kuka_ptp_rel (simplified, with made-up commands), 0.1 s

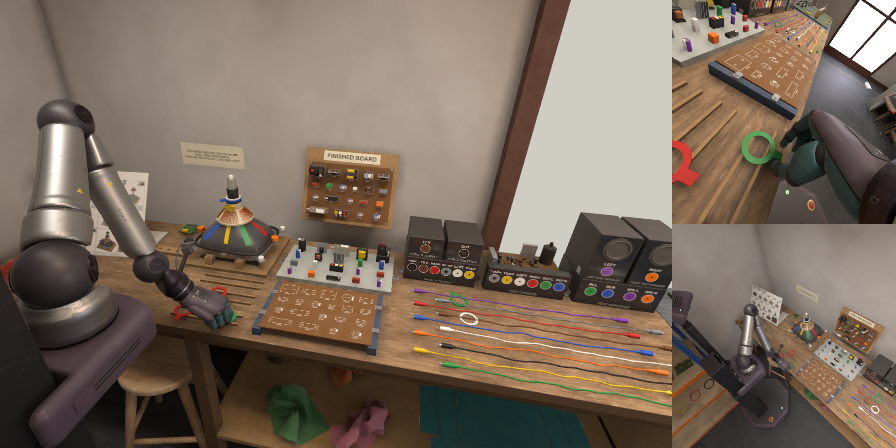R joints -32 57 -33 143 33 -21 73, 317 -124 29, 21 1 -98, 4 -100 0, 12, tips 15 27 124, 15 66 125, 6 43 74, -10 40 66, -22 39 59. Torso joints 683. Base. Camera -330 -552 708, 87 16 -46, 20 -98 3

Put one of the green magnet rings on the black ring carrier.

GRIP(12.5)
